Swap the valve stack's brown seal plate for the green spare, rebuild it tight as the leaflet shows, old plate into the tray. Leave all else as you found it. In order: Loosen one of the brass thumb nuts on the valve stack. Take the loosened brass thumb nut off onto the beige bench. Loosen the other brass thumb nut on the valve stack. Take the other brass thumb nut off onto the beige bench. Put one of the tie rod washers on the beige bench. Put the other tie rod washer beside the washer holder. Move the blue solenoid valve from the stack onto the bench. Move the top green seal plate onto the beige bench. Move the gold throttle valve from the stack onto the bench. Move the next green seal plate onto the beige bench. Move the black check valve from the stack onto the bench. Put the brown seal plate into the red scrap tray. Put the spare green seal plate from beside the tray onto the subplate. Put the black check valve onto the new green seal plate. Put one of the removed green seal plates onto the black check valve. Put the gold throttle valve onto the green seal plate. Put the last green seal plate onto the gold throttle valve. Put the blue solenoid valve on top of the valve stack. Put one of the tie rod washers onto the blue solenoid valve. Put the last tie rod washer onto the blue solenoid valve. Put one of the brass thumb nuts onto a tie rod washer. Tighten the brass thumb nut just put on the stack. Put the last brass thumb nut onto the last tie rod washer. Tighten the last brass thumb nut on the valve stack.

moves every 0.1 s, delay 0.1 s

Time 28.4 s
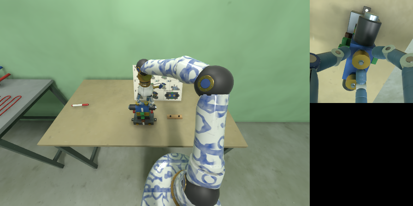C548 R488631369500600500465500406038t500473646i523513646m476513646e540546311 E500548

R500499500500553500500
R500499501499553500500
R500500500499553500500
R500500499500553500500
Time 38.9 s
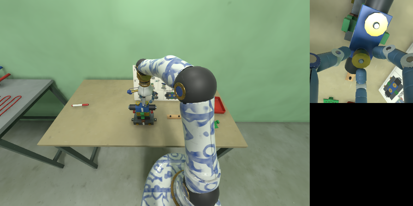C548 R488631369500600500529500596038t500473646i524514646m477513646e524541301 E500548

R500499500500553500500
R500500500500553501500e496500497
R500500500500554501500
R501499500500554500500
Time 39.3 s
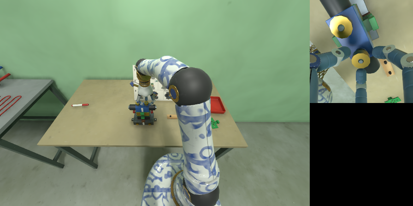C548 R488630369500600500589500546038t500473646i524514646m477513646e521541300 E500548

R500499499500553500500
R500500499500553500500
R500500500499553500500
R500500500499553500500
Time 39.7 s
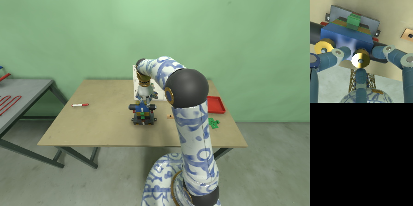C548 R488630369500600500595500468038t500473646i524514646m477513646e518541298 E500548

R500500500500546500500
R500500500500534500500
R500500500500526500500e490501496
R500501500500523500500e473505490
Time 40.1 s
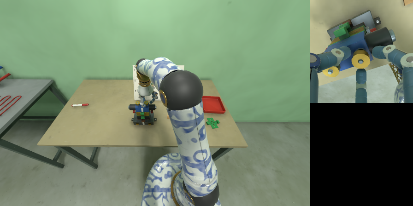C548 R488630369500600500554500416038t500473646i524514646m477513646e515541297 E500548

R500501499500521500500t500501500i499500500m501500500e459510485
R499499500500514500500t500504500i496498500m504498500e466510488
R500498501
Rt500504500i497498500m504498500e492503498
